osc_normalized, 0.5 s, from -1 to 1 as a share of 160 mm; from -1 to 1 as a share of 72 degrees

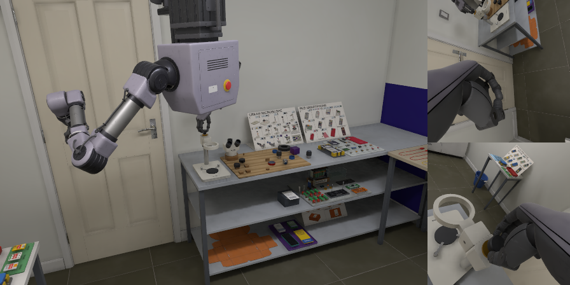R 475 -529 1040, -1 0 -100, 13 99 0, 29, tips 15 25 124, 22 68 125, 5 69 125, -12 42 56, -28 40 51. L 459 350 1212, 34 25 -90, -10 97 23, 0, tips 15 -40 108, 21 -51 109, 5 -44 68, -12 -41 61, -27 -38 55. Base. Camera -845 940 1639, 61 -72 -33, -77 -63 -5

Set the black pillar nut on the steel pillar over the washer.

[0.004, -0.004, -0.014, -0.003, -0.003, -0.250, 0.75, 0.030, 0.157, -0.089, -0.007, -0.093, -0.037, 0.000, -0.078, -0.039, -0.001, 0.006, -0.002, 0.000, 0.000, 0.000, 0.000, 0.000, 0.000, 0.000, 0.000, 0.000, 1.00, 0.000, 0.000, 0.000, 0.000, 0.000, 0.000, 0.000, 0.000, 0.000, 0.000, 0.000, 0.000, 0.000, 0.000, 0.000, 0.000, 0.000, 0.000]
